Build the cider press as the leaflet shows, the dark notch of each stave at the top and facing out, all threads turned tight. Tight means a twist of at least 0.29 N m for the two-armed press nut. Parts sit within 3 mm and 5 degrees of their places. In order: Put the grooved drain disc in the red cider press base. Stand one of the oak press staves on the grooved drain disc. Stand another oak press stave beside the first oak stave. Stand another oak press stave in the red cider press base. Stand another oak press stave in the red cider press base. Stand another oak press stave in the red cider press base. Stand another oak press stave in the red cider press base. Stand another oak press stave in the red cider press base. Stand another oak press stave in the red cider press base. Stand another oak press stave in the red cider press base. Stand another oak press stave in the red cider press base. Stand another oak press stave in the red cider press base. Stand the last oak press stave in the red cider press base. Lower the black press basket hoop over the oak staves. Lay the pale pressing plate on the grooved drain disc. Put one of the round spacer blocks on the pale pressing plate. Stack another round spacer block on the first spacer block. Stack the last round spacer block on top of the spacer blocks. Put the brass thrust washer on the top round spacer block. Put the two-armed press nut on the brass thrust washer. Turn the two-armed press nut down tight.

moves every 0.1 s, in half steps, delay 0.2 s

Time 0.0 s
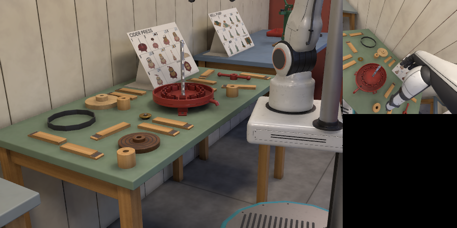C520 R537527660500600500406500534136t521485675i530648677m506649678r482650673l460647646e606486561

hold
Ri499500500m500498500
Ri497500500m500473498r500485502l500497502
Ri494500500m501437479r501441491l502469509
Ri493500499m502422446r502416458l509424494
Rm503443439r503428424l511413455
Rm502476455r501466433l506444432
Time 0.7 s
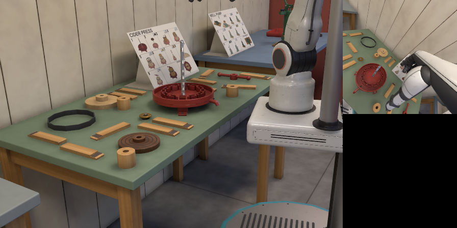C520 R537527660500600500406500534119t521485675i525648677m506602667r483610671l461628653e606486561

Rm501495482r501493464l502483451
Rm500498491r501500491l501500480
R500500500i499501500m500499494r501500497l501501493
R499492498t500506501i499496500m500500495
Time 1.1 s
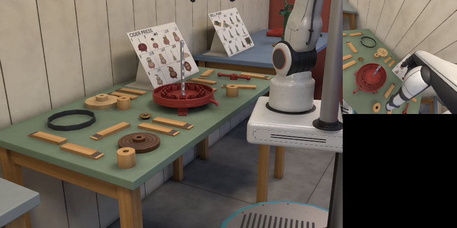C520 R537527660500600500406500534097t521484675i522643678m509562611r485557596l469554591e606486561

R497480497498498499500t500511501i500490500
R487478486494494498500t500513501i500488500
R476488474490490499500t500513500i500489500
R464508460486484498500t500513500i500488500
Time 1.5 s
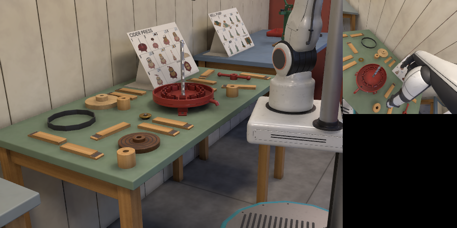C520 R537524659500600499405501533085t522493676i521635678m508562606r486557594l470555585e606486561

R454528449482478497500t500513500i500488500
R448540441478474496500t500513500i500489500
R447548437478474496500t500512500i500488495
R446552434481474494500t500510499i500488489
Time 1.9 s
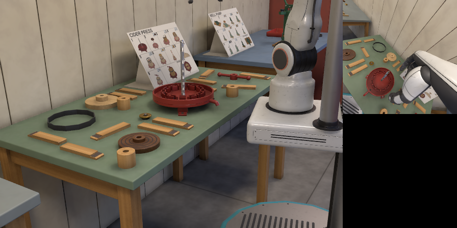C520 R529527649503599488402506519061t522509677i521621678m508562606r486557594l470555585e606485566

R448554435481474494500t500509494i501488482
R448554435480472496500t500510487i501492486
R450556436482474497500t501509484i501497491
R451556434484474497500t500503491i501498495
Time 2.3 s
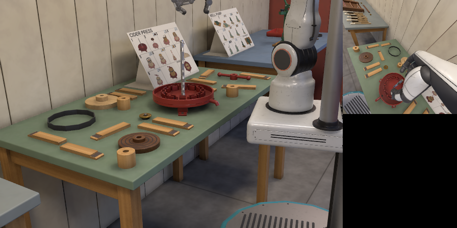C520 R517538635512596475401512498039t522522673i522604663m508562606r486557594l470555585e604484573

R453558432484474497500t501505490
R455558431484474497500t501507493i499505518m500500499r500501499l500501499
R455558431484476499500t500502496i498506515m501500500r500501500
R455556431485478500500t500500501i500500498
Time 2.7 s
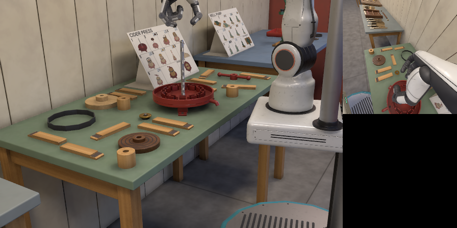C520 R507550620522592468404514476029t523531658i523601657m508562606r486557594l470555585e598483581

R458558430487478501500t499502504i502488485m500500498r500500498l501500498
R460558428489476501500t500510501i503484485m500499495r500500496l501501496
R460558428489478501500t501515498i503485492r500500496
R460556428491478502500t502496496i499506499m500500502r500500502l500500502
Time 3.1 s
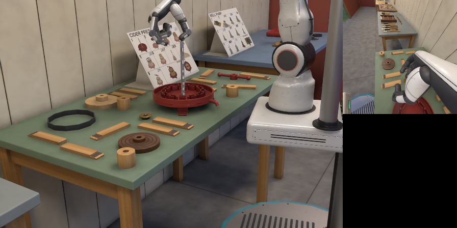C520 R498562605530588464411513457025t522534658i523598659m509562604r486557592l470556583e590484587

R461558426493478502500m500500503r500500503l500500502
R462556429493480504500t500489499i498511502l500500503
R463558427492482506500m500500502r500500501l501499501
R465558427494482507500
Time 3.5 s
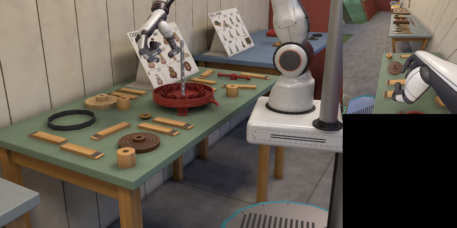C520 R489575589537586465420511441025t524534655i523600656m509561604r486557593l469556583e578486591

R465558427494482507500
R467558428496484507500
R469560428496486507500
R468560430497486510500
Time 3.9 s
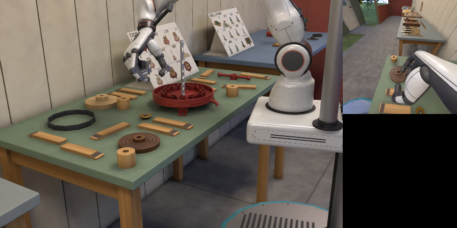C520 R481588574540586467430506429027t523532655i523601656m509561606r486557593l470555584e566490592

R470560431497486512500
R472562431497486512500
R471564433499486512500
R477564443499490512500
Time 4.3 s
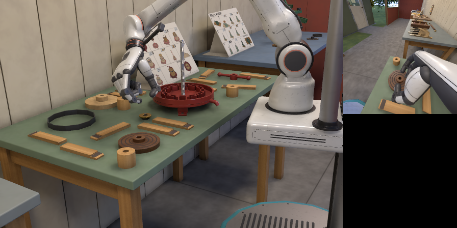C520 R473601558540587471439501421027t523532655i523601656m509561606r486557593l470555584e554496590

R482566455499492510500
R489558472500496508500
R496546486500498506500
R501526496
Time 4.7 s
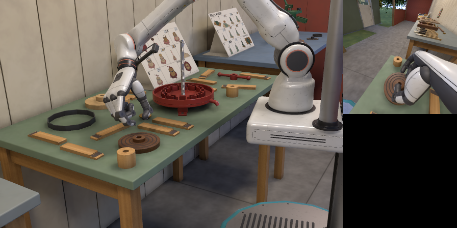C520 R468616547538589474447498416027t523532655i523601656m509561606r486557593l470555584e543503586

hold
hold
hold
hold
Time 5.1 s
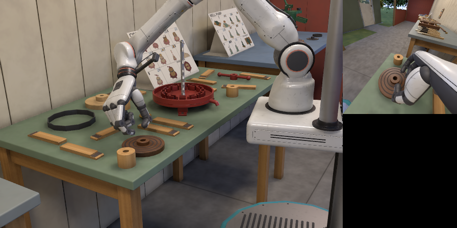C520 R468621546536590475447497415027t523532655i523601656m509561606r486557593l470555584e540505586

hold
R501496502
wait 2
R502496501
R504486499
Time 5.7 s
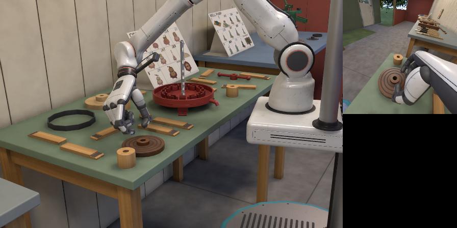C520 R468620546536590475447497415027t523532655i523601656m509561606r486557593l470555584e541505586

R506478493
R514490481
R520512473
R517526478
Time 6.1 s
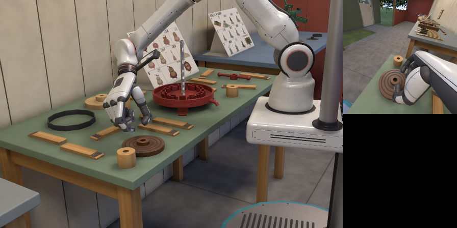C520 R468618545535590474447497415027t523532655i523601656m509561606r486557593l470555584e542504585

R510530488
R505520497
hold
hold
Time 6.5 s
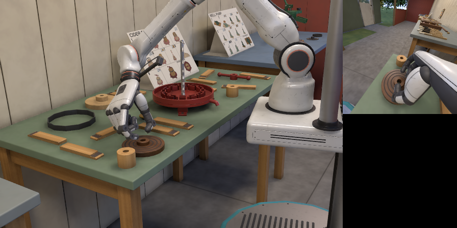C520 R471624541536590475447497415027t523532655i523601656m509561606r486557593l470555584e541504583

hold
R502500501
R503512503
R505524504
R503524503498500499500
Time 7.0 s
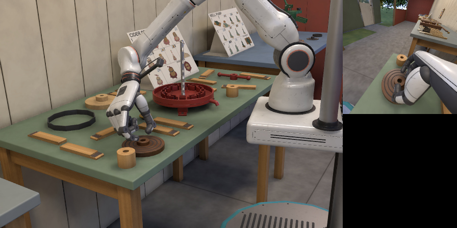C520 R471624541536590475447497415027t523532655i523601656m509561606r486557593l470555584e541504583

R504516501
R504508501
R504504501
R502504501
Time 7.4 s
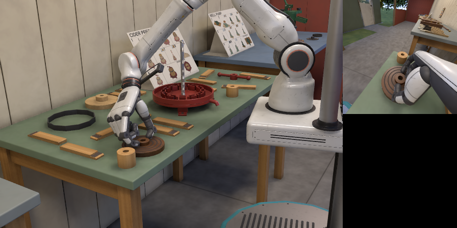C520 R471629541536589474447497415027t523532654i523601656m509561606r486557593l470555584e538507584

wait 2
Rt498500501
hold
R504504501
hold
Rt497499501
Rt497499501
R504502499t499504501i501497500
Rt500510501i501492500
Rt500513500i501488500
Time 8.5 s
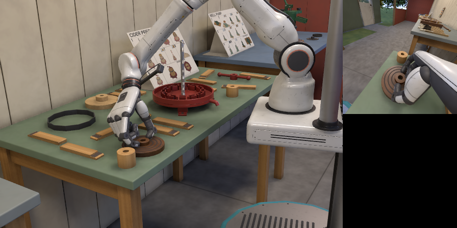C520 R471629541536590474447497415027t524533654i523601656m509561606r486557593l470555584e538507584

Rt500511500i501492500
Rt499499499i500499498m500500499
Rt499502498i501496497m500500497r500500497l500501498
Rt499504497i501493496m500499495r500500496l501500496
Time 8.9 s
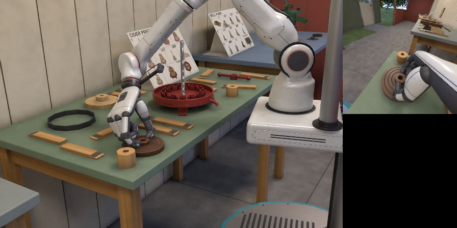C520 R471629541536590474447497415019t525538656i524595658m509561606r486557593l470555584e538507584

Rr500500496l501501496
Rt500507499i501492498m500500495r500500496l501501496
R502502501m500500495r500500496l501501496
Rr500501496
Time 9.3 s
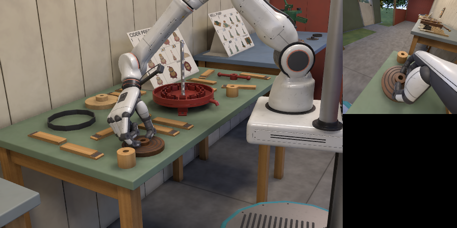C520 R471629541536590474447497415019t525538654i524595656m509561601r486557589l470556580e538507584

Rm500500496r500501496l500501497
Rm500500496r500501496l500501497
R503500503
R505482506m500501496r499501497l500501497
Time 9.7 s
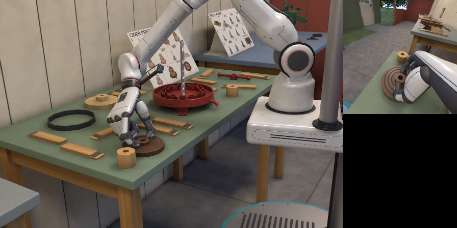C520 R471629541536590474447497415019t525538654i524595656m509561595r486558584l470558576e538507584

R505458512
R509428534496498499500
R514412560t500507497m500502498r500502498l500501499
R518410582495498496500
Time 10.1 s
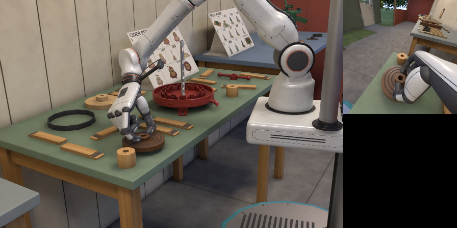C520 R472624543536590474447497415019t524538655i524595657m509562591r486558581l469559573e540505584

R522416590495496494500
R522418596498494493500
R524420597
R527422600
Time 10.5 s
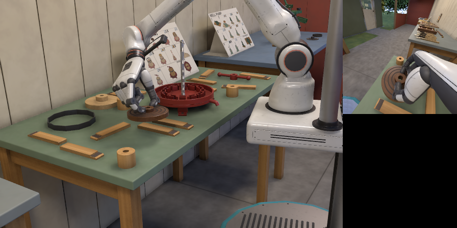C520 R475607558537589472448494415020t524538654i524595657m509564589r486560580l469560572e549499590

R530426598502498494500
R529426600502500494500
R529426602502502494500
R531428603503502497500
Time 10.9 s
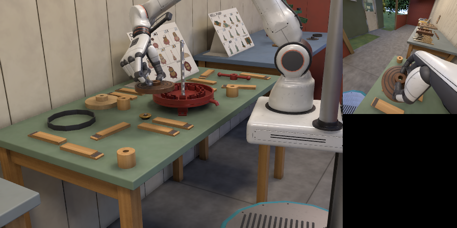C520 R482589581538588472449495414020t524538654i524595657m509564589r486560580l469560572e557495596

R533428603505504497500
R536428600507506498500
R536428600506506500500
R537432602506508500500
